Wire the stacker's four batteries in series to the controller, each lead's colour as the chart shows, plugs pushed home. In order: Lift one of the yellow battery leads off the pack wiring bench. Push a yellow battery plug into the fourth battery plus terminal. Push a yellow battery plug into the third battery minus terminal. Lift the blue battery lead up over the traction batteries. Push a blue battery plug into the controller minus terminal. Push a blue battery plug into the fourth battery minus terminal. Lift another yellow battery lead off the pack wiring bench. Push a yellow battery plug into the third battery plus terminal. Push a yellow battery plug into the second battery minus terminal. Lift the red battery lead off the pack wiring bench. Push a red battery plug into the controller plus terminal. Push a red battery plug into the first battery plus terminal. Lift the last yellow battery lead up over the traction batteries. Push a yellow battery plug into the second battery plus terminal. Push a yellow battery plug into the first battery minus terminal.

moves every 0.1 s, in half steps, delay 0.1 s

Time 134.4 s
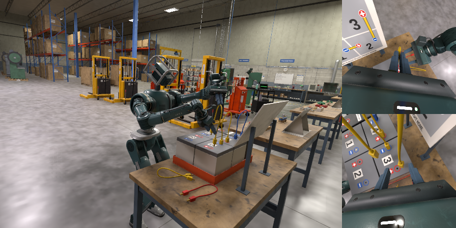C512 R567583529555576533552500414049e467568513 L576539537507569428401500490006e572537643

hold
hold
hold
hold
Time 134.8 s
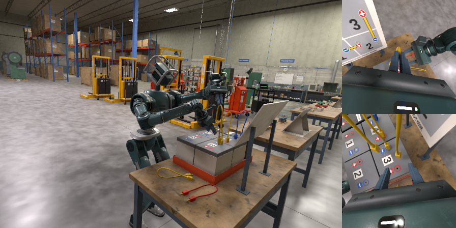C512 R567583529555576533552500414049e467568513 L576539537507569428401500490006e572537643

hold
hold
hold
hold
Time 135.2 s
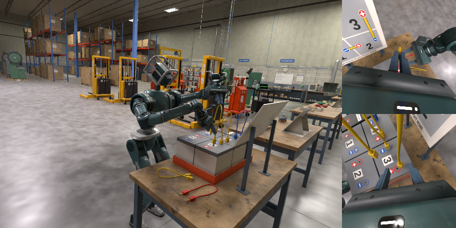C512 R567583529555576533552500414049e467568513 L576539537507569428401500490006e572537643

hold
hold
hold
hold
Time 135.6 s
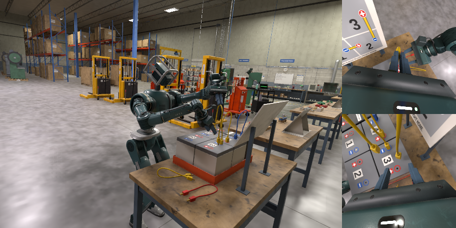C512 R567583529555576533552500414049e467568513 L576539537507569428401500490006e572537643

hold
hold
hold
hold
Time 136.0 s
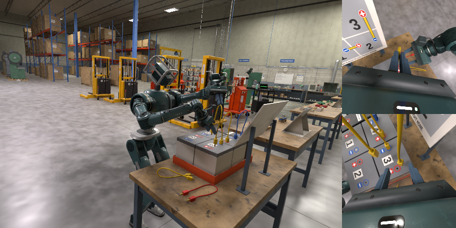C512 R567583529555576533552500414049e467568513 L576539537507569428401500490006e572537643

R505532503 L500510500
R511564504 L500520500
R513574506 L502524500
R511566506 L500518500
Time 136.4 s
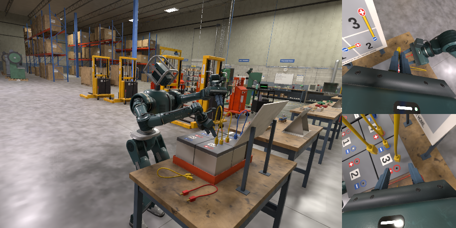C512 R568589529555577533552500414049e467571514 L576541537507569428401500489006e573538643

R507556505 L498512500
R507544503 L498508500
R504524501 L500504500
R502510502
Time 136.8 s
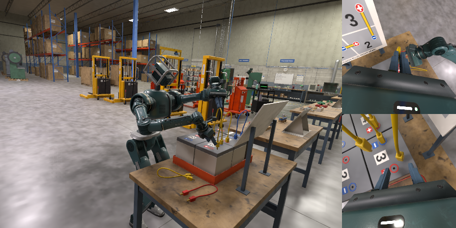C512 R570600530555576533552500414049e467577515 L576544537507569428401500490006e574540643

hold
hold
hold
hold
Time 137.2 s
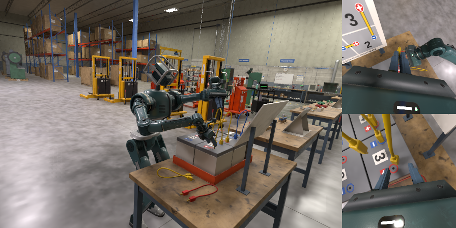C512 R570603530555576533552500414049e467577515 L576545537507569428401500490006e574540643

hold
hold
hold
hold
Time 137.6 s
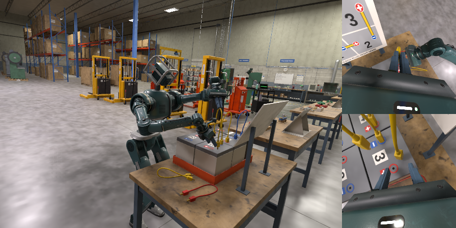C512 R570603530555576533552500414049e467577515 L576545537507569428401500490006e574540643

R514504512500500500492
R527508523500500498500
R531508527502500498500
R524508520
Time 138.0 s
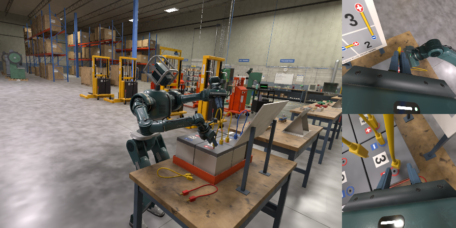C512 R573603533556576533552500414041e470578516 L576545537507569428401500490006e574540643

R512504512
hold
hold
R500500498
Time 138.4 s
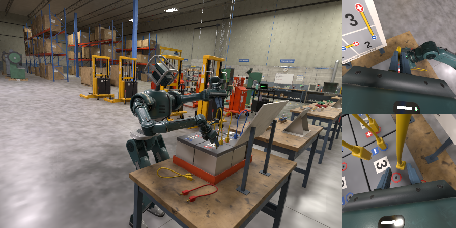C512 R576604536556576534552500414041e472579517 L576545537507569428401500490006e574540643

hold
hold
R500500500500500500460
R500500500500500500460
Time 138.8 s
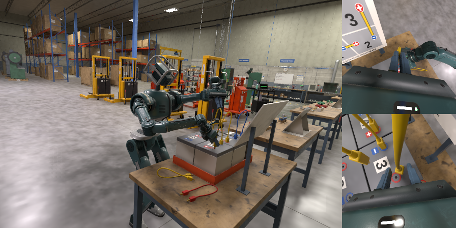C512 R576604535556576534552500414041e472579517 L576545537507569428401500490006e574540643

R500500500500500500462
hold
hold
hold
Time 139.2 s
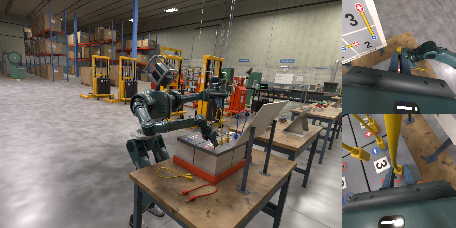C512 R576604535556576534552500414024e472579517 L576545537507569428401500490006e574540643

hold
R500502500
R500504500
hold
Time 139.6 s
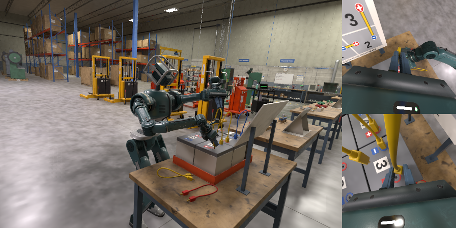C512 R576604535556576534552500414024e472579517 L576545537507569428401500490006e574540643

hold
hold
hold
hold
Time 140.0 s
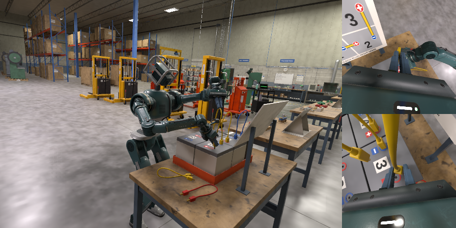C512 R576604535556575534552500414024e472579517 L576545537507569428401500490006e574540643

R498498500500500500500 L496502501
R492494501 L493506503
R477492506503500495500e471498489 L491508504
R463494511505500493500e452502485 L491506504e503496506
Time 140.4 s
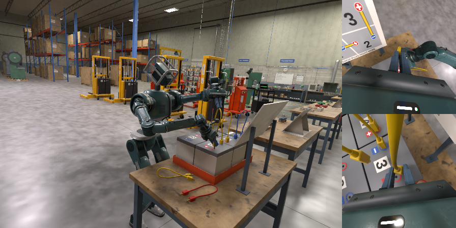C512 R576604535556576534552500414024e472579517 L575545537507569428401500489006e574540644

R471500508503500495500 L491506504502500500500
R491502504 L491506504
R500510502 L493508503
R500516500 L493508503
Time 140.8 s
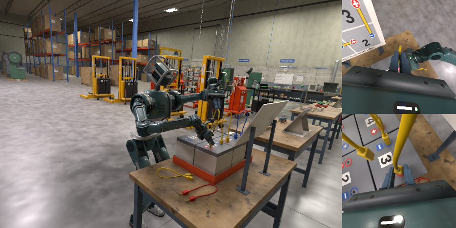C512 R570604537559573535551500414024e465579515 L573546538508570429401500490006e574540645

R500512498500500498500
L498502500
hold
R500504500
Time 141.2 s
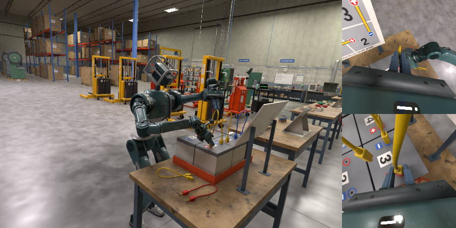C512 R570606537559572536552500414024e465580515 L572547538508570429401500489006e575540645

hold
R500506500
R502518500
R504532501
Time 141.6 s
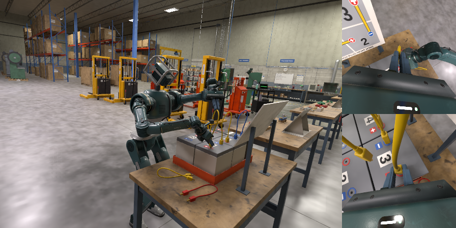C512 R570606537559572536552500414019e464580515 L572548538508570429401500490006e575541645

R506540501
R507542503
R507544503
R506540501
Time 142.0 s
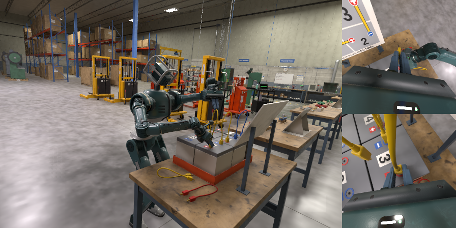C512 R570607537560571536552499414019e464582515 L571547539508570429401500490006e575540645

R500518498
R495504495
R495498495
R495494495
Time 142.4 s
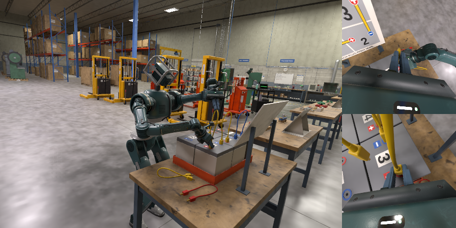C512 R571609537560572536552499414019e464582515 L572548538508570429401500489006e575541645

hold
hold
hold
hold
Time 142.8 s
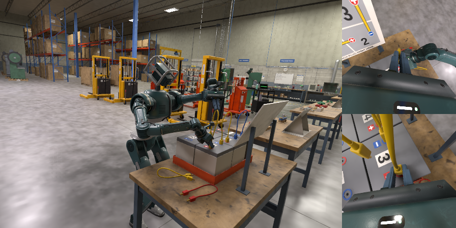C512 R571609537559572536552500414019e465582515 L572548538508570429401500489006e575541645

hold
hold
hold
hold
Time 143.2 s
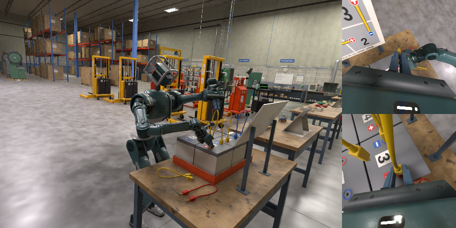C512 R571609537559572536552500414019e465582515 L572548538508570429401500490006e575540645

R495494495498500502531
hold
hold
hold
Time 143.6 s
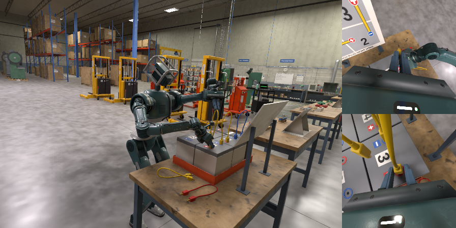C512 R570608537559573535552500414032e464581515 L572548538508570429401500490006e575540645

R500502502500500500500
hold
hold
L496498501
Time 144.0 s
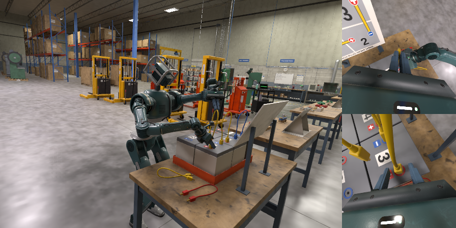C512 R570609537559573535552500414050e464582515 L572548538508570429401500490006e575541645

R500498500 L491498504
R489486494 L481500510
R475468484 L474500513
R458450481 L466500516
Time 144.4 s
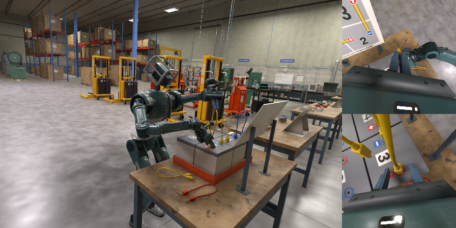C512 R570608537559573536552500414050e464581515 L571548539508570429401500489006e575540646

R444436482 L461500518
R436438508500500502500 L453500521
R436450540498500502500e451472489 L446502524
R439460564499500504500e458474492 L446502526e505492515
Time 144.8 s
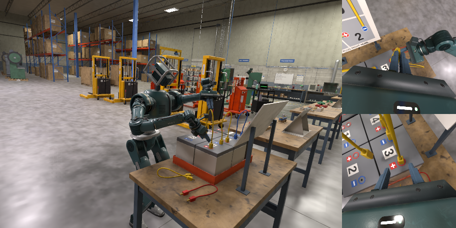C512 R558595534559573535551500414050e454576512 L562548543508570429401500489006e576540648

R441464574499500504500e466478494 L451500523e502488512
R441466576499498504500e475478497 L459498520
R441468576499498504500 L466498515
R447472567499500504500 L474496513
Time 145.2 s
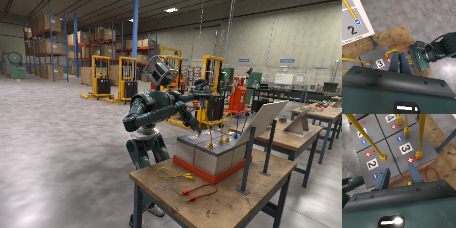C512 R545588549557575534551500414050e446571511 L552549548508570429401500489006e576538650

R459476554 L479496510498502500500
R474484535 L485494507
L493492503
hold
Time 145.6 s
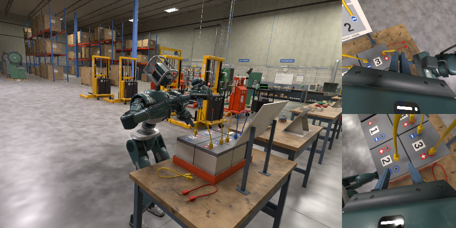C512 R537583560556576533551500414050e444568510 L548550549508570429401500489006e576538650

hold
hold
hold
R498498502
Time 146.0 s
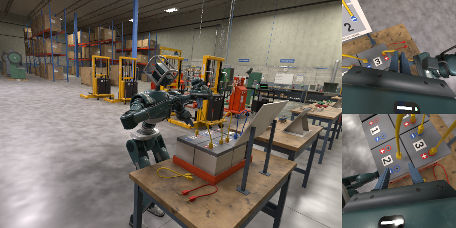C512 R536583560555576533551500414050e444568510 L548549549508570429401500489006e576538650

hold
hold
hold
R512526508 L489496498
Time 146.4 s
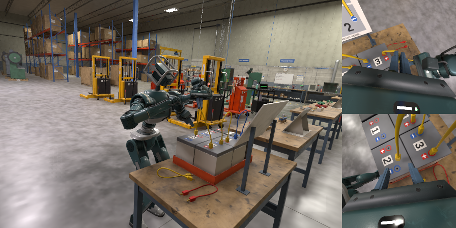C512 R536582560555576533551500414050e444568510 L548549549508570429401500489006e576538650

R527554513502500498500 L484498493
R532564516501500496500 L482502489
R529558513501500496500 L482502489
R527552513501500496500 L482504491
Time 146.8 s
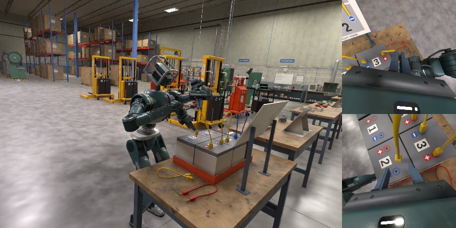C512 R541592562556575534551500414050e447573511 L546550548508570429401500489006e576538648

R525548512501500496500 L484506491
R522542510 L484508489
R518534507502500498500 L484510491
R509518504 L489512494
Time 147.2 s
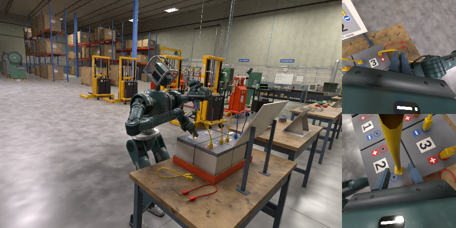C512 R547602565558574535552500414050e450578512 L543552546508570429401500489006e574538646

L496512499
L498506500
R500500500
hold
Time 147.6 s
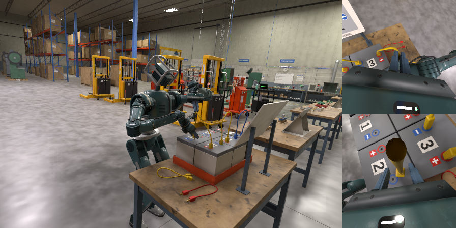C512 R548604565558573535552500414050e451580512 L542554545508570429401500490006e574539645

hold
hold
hold
hold
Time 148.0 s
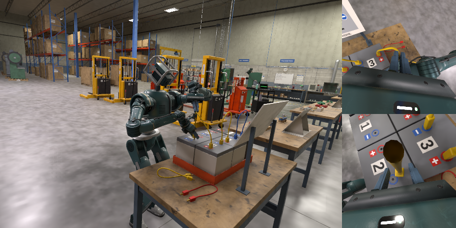C512 R548605565558573535552500414050e451580512 L542554545508570429401500490006e574539645

hold
hold
hold
R517498503500500500492
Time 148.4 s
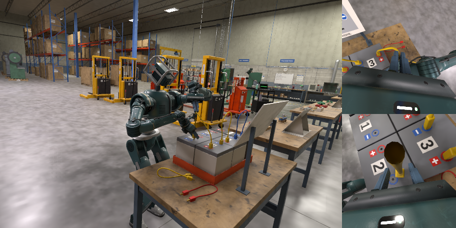C512 R548605565558573535552500414050e451580512 L542554545508570429401500490006e574539645

R532498506502500498500
R527498505
hold
hold
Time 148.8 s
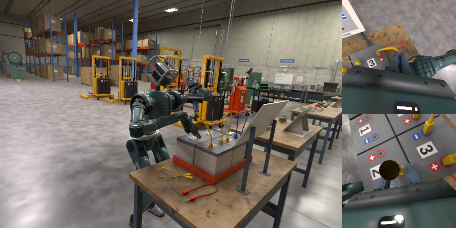C512 R552604566559572536552500414042e455581513 L542555545508570429401500490006e574539645

hold
L500500500
hold
hold
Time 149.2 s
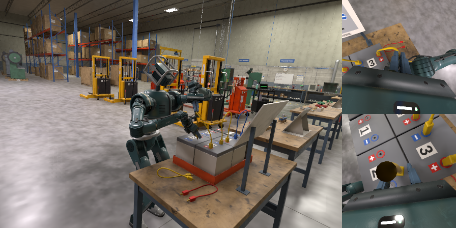C512 R553604566559572536552500414042e455581513 L542555545508570429401500490006e574540645

hold
hold
hold
hold
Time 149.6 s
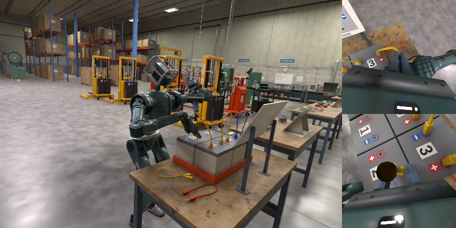C512 R553604566559572536552500414042e455581513 L542555545508570429401500490006e574540645

R500500498
hold
R500500500
hold
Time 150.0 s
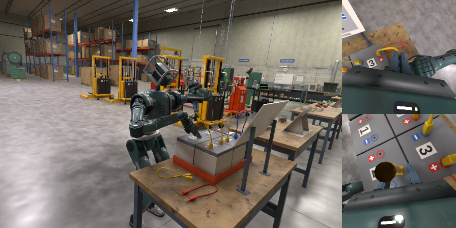C512 R552604566559572536552500414042e455581513 L542555545508570429401500490006e574540645

hold
hold
hold
R500500500500500500460 L500500502
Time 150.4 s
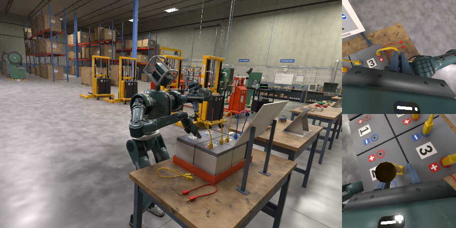C512 R553604566559572536552500414042e455581513 L542555545508570429401500490006e574540645

R500500500500500500460 L501500504
R500500500500500500462 L503500507
L504502509
R500502500 L504504511
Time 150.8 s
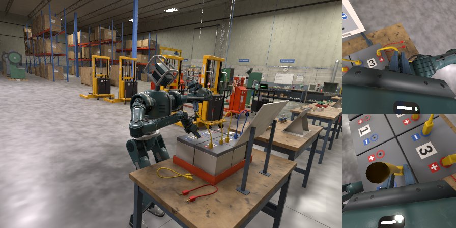C512 R553604566559572536552500414020e455581513 L542555545508570429401500490006e575540646

R500504500 L506506511
hold
hold
hold
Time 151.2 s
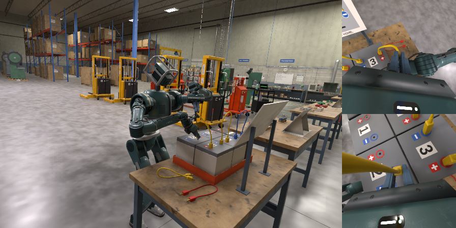C512 R553605566559572536552500414019e455581513 L543556547507570429401500490006e576541648

R500504500
R500506500 L500500502
R500506500
hold
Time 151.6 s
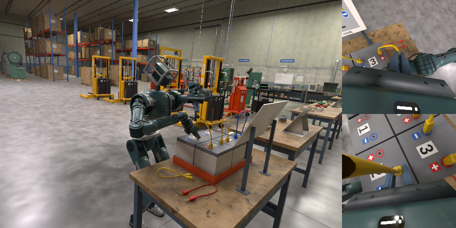C512 R553606566559572536552500414019e455581513 L543556547508570429401500490006e576541648

hold
hold
R500504500
R500506500
hold
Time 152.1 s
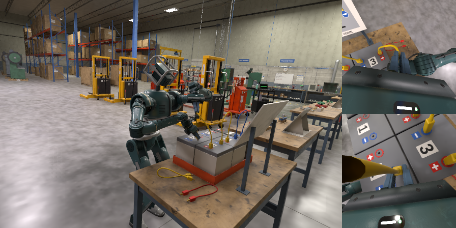C512 R553606566559572536552500414019e455582513 L543556547508570429401500490006e576541648

hold
hold
R500506500
R500508500
hold
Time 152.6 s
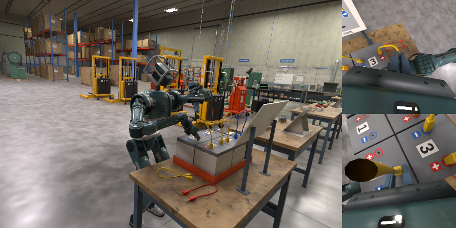C512 R553607566559572536552500414019e455582513 L543556547508570429401500490006e576541648

R498506500
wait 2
R498500502 L505500503
R494494503498500502500 L510504508
R483492507495500507500 L512506512
